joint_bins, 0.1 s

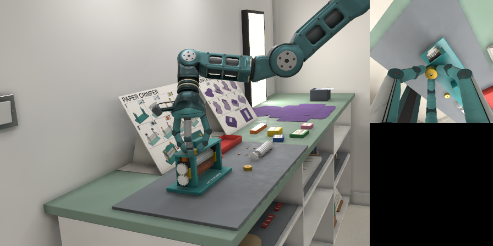R joints 4 43 57 40 -96 98, 606 36 996, 0 0 -100, -11 -99 0, 26, tips 0 -22 152, 19 11 152, -18 10 152. Torso joints 812. Base. Camera 560 1089 1277, 6 -98 -19, -100 -4 -7

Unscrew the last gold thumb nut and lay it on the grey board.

125 119 145 113 146 169 45 128 128 128 128 128 128 128 128 128 128 128 128 128
